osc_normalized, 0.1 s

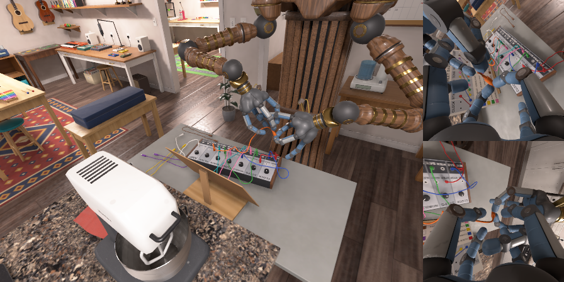R 577 24 352, -9 57 -82, 62 68 40, 52, tips 0 -36 179, 36 0 178, 0 36 178, -36 0 179. L 572 55 301, 12 -81 -58, -99 -15 0, 3, tips 0 11 163, 116 0 177, 0 -11 163, -115 0 177. Base. Camera 1343 325 879, -62 -51 -59, -58 81 -9

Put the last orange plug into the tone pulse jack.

[-0.007, 0.031, -0.048, 0.000, 0.000, 0.000, 0.46, 0.000, 0.000, 0.000, 0.000, 0.000, 0.000, 0.000, 0.000, 0.000, 0.000, 0.000, 0.000, 0.000, 0.000, 0.000, 0.000, 0.000, 0.000, 1.00, 0.000, 0.000, 0.000, 0.000, 0.000, 0.000, 0.000, 0.000, 0.000, 0.000, 0.000, 0.000, 0.000, 0.000, 0.000]
